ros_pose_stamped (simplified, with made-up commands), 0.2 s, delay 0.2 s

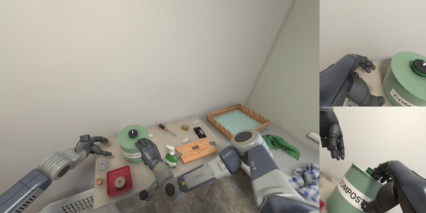R 511 32 116, 72 38 -59, 52 28 81, 62, tips 15 8 125, 21 85 125, 4 85 125, -12 86 122, -27 88 109. L 545 196 129, 26 -62 -74, -92 -40 1, 67, tips 15 -5 125, 24 -87 126, 6 -87 125, -10 -40 64, -22 -39 59. Base. Camera 118 -11 660, 81 -11 -58, -14 -99 0
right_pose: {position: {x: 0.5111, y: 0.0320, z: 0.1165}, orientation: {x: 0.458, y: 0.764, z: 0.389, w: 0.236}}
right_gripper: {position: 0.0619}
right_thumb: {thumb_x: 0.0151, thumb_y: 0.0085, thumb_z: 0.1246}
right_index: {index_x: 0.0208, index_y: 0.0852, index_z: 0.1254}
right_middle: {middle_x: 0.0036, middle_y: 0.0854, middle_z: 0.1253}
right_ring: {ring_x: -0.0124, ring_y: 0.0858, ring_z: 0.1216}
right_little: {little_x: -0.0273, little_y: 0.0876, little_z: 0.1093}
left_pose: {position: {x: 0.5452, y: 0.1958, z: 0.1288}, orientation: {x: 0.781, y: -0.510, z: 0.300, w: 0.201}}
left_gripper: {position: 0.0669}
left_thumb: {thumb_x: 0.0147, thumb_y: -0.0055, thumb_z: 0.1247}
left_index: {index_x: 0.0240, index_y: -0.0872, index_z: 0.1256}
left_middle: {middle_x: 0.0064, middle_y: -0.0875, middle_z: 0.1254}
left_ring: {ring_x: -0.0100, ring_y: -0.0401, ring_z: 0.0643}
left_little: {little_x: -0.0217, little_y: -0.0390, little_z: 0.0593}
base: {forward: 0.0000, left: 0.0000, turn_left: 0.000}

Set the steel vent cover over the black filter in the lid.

right_pose: {position: {x: 0.5107, y: 0.0317, z: 0.1063}, orientation: {x: 0.462, y: 0.770, z: 0.378, w: 0.226}}
right_gripper: {position: 0.0471}
right_thumb: {thumb_x: 0.0153, thumb_y: 0.0084, thumb_z: 0.1246}
right_index: {index_x: 0.0207, index_y: 0.0772, index_z: 0.1253}
right_middle: {middle_x: 0.0038, middle_y: 0.0705, middle_z: 0.1227}
right_little: {little_x: -0.0272, little_y: 0.0874, little_z: 0.1093}
left_pose: {position: {x: 0.5261, y: 0.2410, z: 0.0592}, orientation: {x: 0.827, y: -0.491, z: 0.233, w: 0.141}}
left_gripper: {position: 0.0666}
left_thumb: {thumb_x: 0.0148, thumb_y: -0.0056, thumb_z: 0.1247}
left_index: {index_x: 0.0240, index_y: -0.0874, index_z: 0.1256}
left_middle: {middle_x: 0.0064, middle_y: -0.0874, middle_z: 0.1254}
left_ring: {ring_x: -0.0100, ring_y: -0.0402, ring_z: 0.0657}
left_little: {little_x: -0.0211, little_y: -0.0397, little_z: 0.0586}
